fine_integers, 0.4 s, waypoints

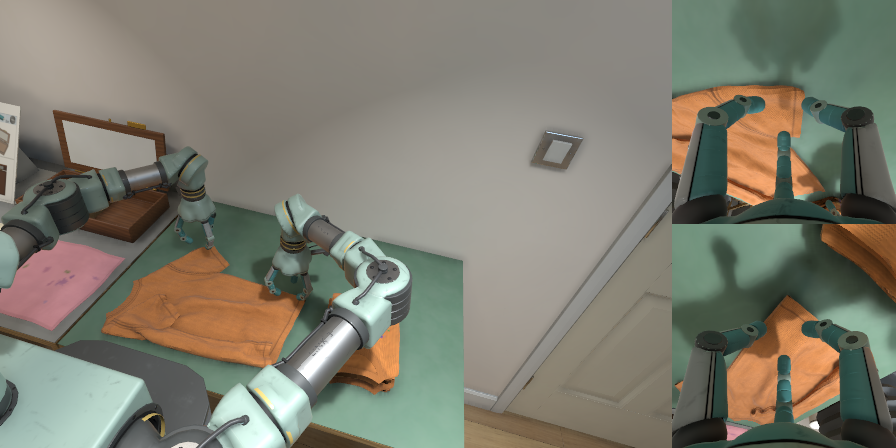R 552 -159 63, 0 2 -100, -100 -7 0, 47, tips 0 -31 147, 27 16 147, -28 16 147. L 644 137 61, 1 -2 -100, 100 -7 1, 49, tips 0 31 147, 28 -17 147, -28 -16 147. Base. Camera -70 -363 819, 76 13 -63, 25 -96 10
55167,-15907,6291,-22907,21286,163,4739,0,-3101,14679,2723,1580,14699,-2815,1644,14675,64381,13698,6076,22914,21268,-102,4872,0,3138,14659,2843,-1659,14667,-2839,-1640,14680,0,0,0

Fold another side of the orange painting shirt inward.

55581,-16044,5268,-22245,22187,162,4419,0,-2997,14678,2582,1554,14685,-2582,1526,14661,65562,13338,5023,22198,22112,-82,4349,0,3003,14658,2494,-1461,14617,-2525,-1422,14630,5,-5,-2
